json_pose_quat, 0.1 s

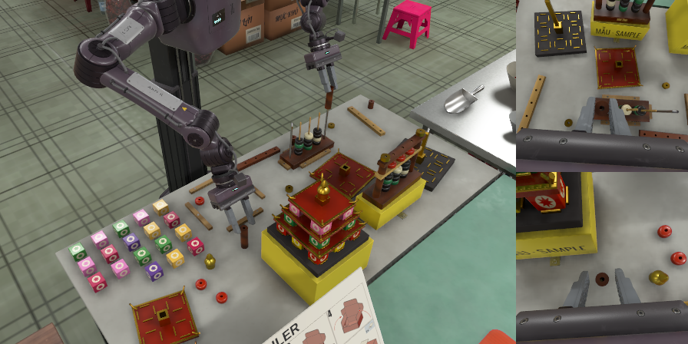R 506 -495 911, 47 -18 -87, -35 -94 0, 38. L 510 31 1047, 48 -23 -85, -37 -93 4, 20. Base. Camera 933 -1152 1812, -37 64 -67, 86 50 0
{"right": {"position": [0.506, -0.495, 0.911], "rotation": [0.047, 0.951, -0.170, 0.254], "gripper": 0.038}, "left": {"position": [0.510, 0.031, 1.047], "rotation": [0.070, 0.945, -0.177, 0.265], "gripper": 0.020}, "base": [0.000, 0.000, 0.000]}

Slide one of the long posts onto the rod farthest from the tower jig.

{"right": {"position": [0.507, -0.495, 0.901]}, "left": {"position": [0.511, 0.029, 1.037], "rotation": [0.062, 0.947, -0.177, 0.262], "gripper": 0.000}}
